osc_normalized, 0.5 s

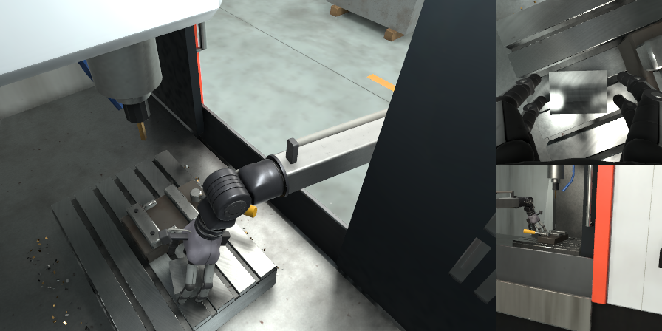R 542 1033 35, 23 34 -91, 84 -55 0, 103, tips 18 -60 147, 18 59 147, -18 59 147, -18 -59 147. Camera 189 1260 765, 44 -55 -71, -78 -63 1

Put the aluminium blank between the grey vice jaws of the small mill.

[-0.003, -0.004, -0.028, -0.024, 0.019, 0.000, -0.65, 0.000, 0.000, 0.000, 0.000, 0.000, 0.000, 0.000, 0.000, 0.000, 0.000, 0.000, 0.000]
